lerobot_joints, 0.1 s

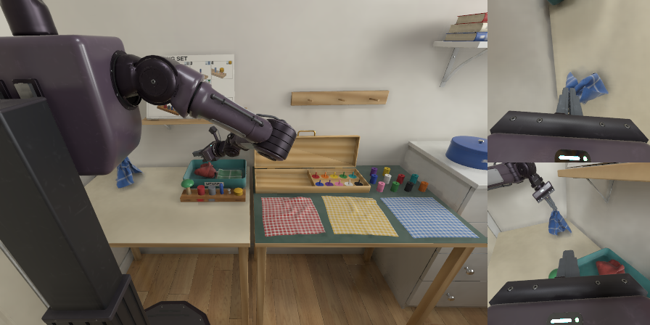R joints -6 61 -22 102 -29 26 29, 464 -181 1033, 43 84 -34, 90 -43 7, 0. L joints 12 1 17 92 -59 -71 -60, 581 228 993, 46 -21 -86, -85 18 -50, 1. Torso joints 906. Base. Camera -452 -402 1482, 88 0 -48, -1 -100 -2
{"right_j1.pos": -6.3, "right_j2.pos": 61.2, "right_j3.pos": -21.5, "right_j4.pos": 102.3, "right_j5.pos": -29.2, "right_j6.pos": 25.9, "right_j7.pos": 29.1, "right_grip.pos": 0, "left_j1.pos": 12.3, "left_j2.pos": 0.6, "left_j3.pos": 16.9, "left_j4.pos": 91.6, "left_j5.pos": -58.6, "left_j6.pos": -70.6, "left_j7.pos": -60.1, "left_grip.pos": 1, "t1.pos": 905.9, "forward.pos": 0.0, "left.pos": 0.0, "turn_left.pos": 0.0}

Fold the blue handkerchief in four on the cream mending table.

{"right_j1.pos": -7.3, "right_j2.pos": 61.7, "right_j3.pos": -21.0, "right_j4.pos": 102.7, "right_j5.pos": -28.7, "right_j6.pos": 26.4, "right_j7.pos": 29.2, "right_grip.pos": 0, "left_j1.pos": 11.6, "left_j2.pos": 0.5, "left_j3.pos": 16.5, "left_j4.pos": 92.7, "left_j5.pos": -58.4, "left_j6.pos": -70.8, "left_j7.pos": -59.9, "left_grip.pos": 0, "t1.pos": 905.9, "forward.pos": -26.1, "left.pos": -33.1, "turn_left.pos": 4.0}
